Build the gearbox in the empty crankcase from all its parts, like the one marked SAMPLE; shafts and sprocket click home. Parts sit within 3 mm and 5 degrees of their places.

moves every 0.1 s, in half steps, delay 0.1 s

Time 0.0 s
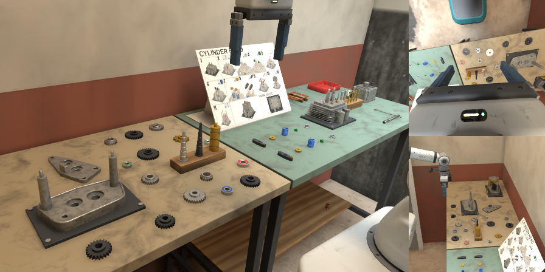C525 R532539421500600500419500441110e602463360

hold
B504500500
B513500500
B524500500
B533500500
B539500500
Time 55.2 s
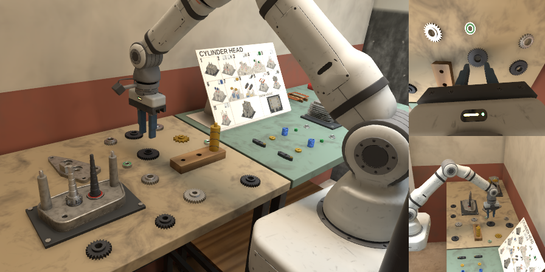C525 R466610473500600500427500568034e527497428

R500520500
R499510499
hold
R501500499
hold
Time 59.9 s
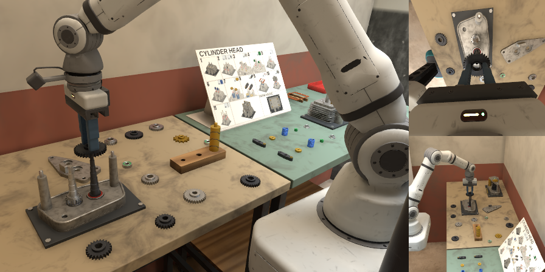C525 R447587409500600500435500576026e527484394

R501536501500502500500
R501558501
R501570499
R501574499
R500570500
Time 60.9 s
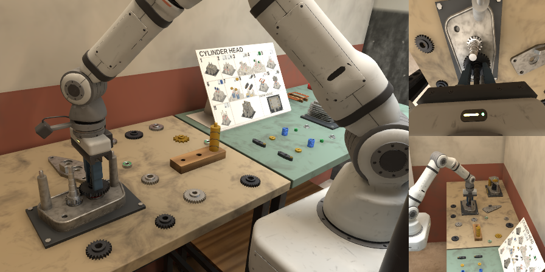C525 R447612409500600500436500577026e517493396

hold
hold
R500498500500500500510
R501500499500500500508
hold
hold
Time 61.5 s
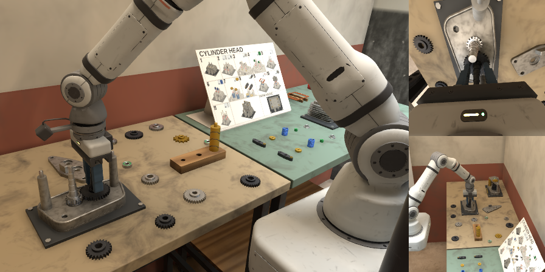C525 R447613409500600500436500577036e516493396

R500496500
R500480500
R500458500
R500430500
R500412503
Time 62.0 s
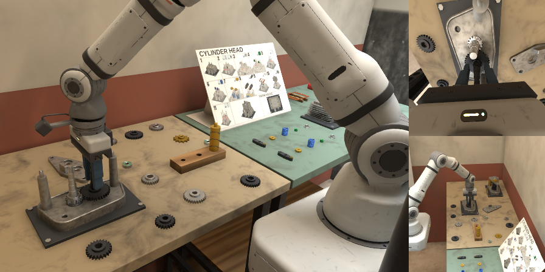C525 R447609409500600500436500577034e518491395

R498410510
R498424521500502500500
R494450539
R490474556
R487502576500502500500
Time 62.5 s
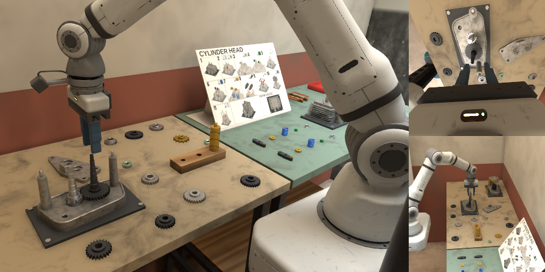C525 R446589413500600500437499577034e526485396

R486520592
R485532600500502500500
R484534602500502500500
R484536602
R484536602500502500500
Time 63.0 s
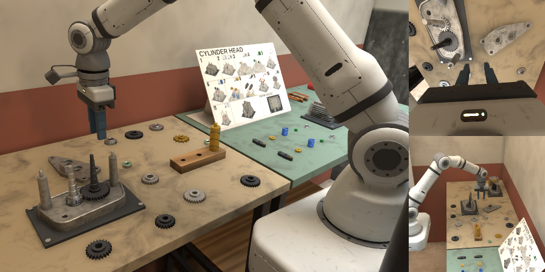C525 R442593437500600500438500578034e521493408

R484536602
R484534602501502501500
R485534603
R484534602501502501500
R484534602
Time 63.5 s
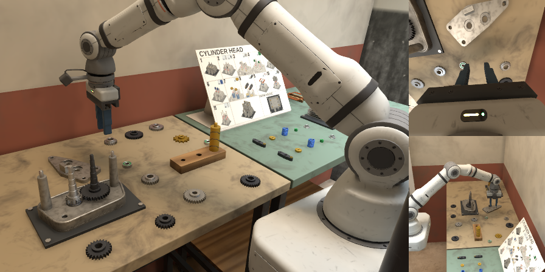C525 R438603464500600500439500579034e514508423

R484534599501502499500
R487530587
R489526569501502501500
R494524542
R497524523
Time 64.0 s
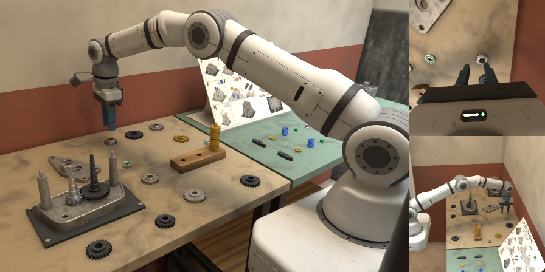C525 R434611488500600500441500580034e509530437

R498520507
R499514501
hold
hold
hold
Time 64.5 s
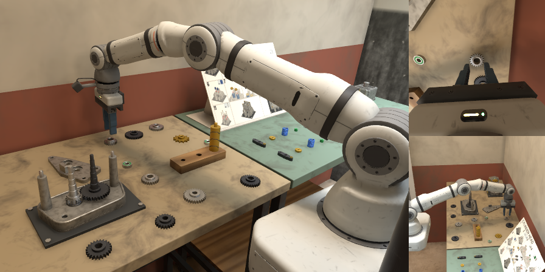C525 R434616491500600500441500581034e508536438

R501500499
hold
R500508500
R497522500
R497532500
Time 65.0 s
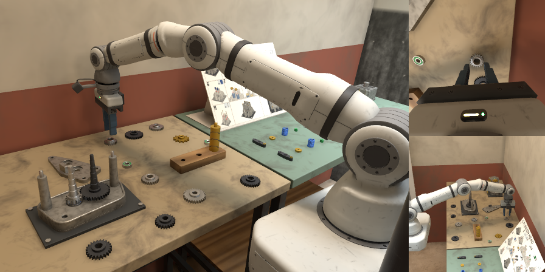C525 R434617491500600500441499581034e508536438

R499534499
R501526499
R500518500
R500508500
hold
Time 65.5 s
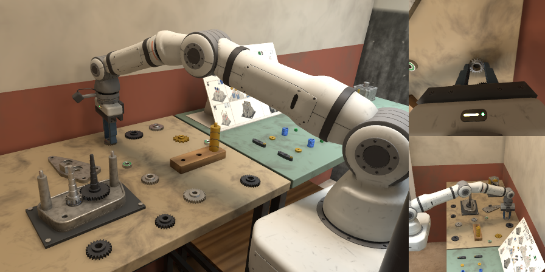C525 R434624490500600500441499581034e507540439

hold
R500502500500500500482
hold
hold
hold
hold
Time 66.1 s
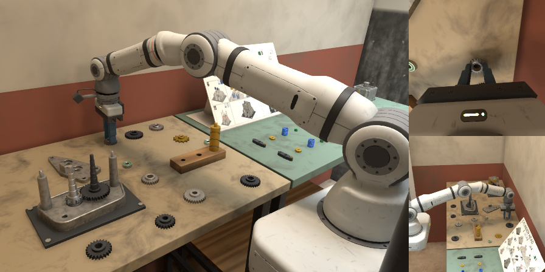C525 R434624490500600500441499581026e507540439

hold
R500494497
R500480494
R500468480
R504466458
R505466434
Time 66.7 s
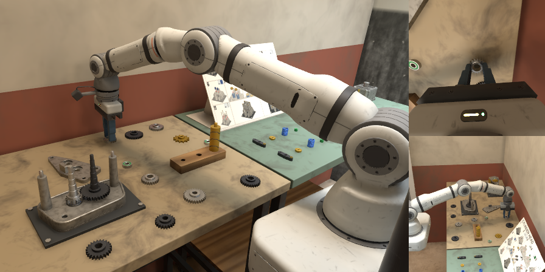C525 R434621489500600500441499581026e508536438

R504462412500498500500
R505456401
R505456395499498499500
R505456395499498499500
R505456395499498499500
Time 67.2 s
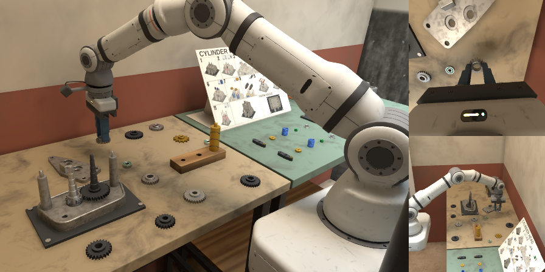C525 R435611466499600501440499580026e510515425

R506454397500498500500
R506456397500498500500
R505458395499498499500
R505458395499498499500
R506456397
